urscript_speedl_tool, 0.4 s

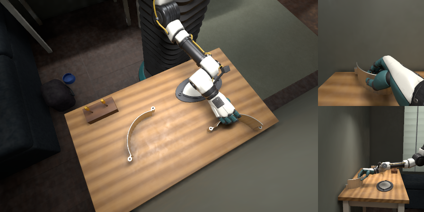R 356 623 206, 74 65 -17, 15 -40 -91, 9, tips 15 35 124, 21 60 126, 4 59 126, -12 59 122, -27 69 109. Base. Camera 693, 3 93 36, 100 -3 0

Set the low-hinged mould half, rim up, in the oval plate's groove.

speedl(in_tool([0.000, 0.000, 0.000, 0.00, 0.00, 0.00]), a=5)
rq_move(255)
set_thumb([0.000, 0.012, 0.000])
set_index([0.000, 0.010, 0.000])
set_middle([0.000, -0.013, -0.002])
set_ring([0.000, -0.012, 0.000])
set_little([0.000, 0.000, 0.000])
set_base([0.000, 0.000, 0.000])
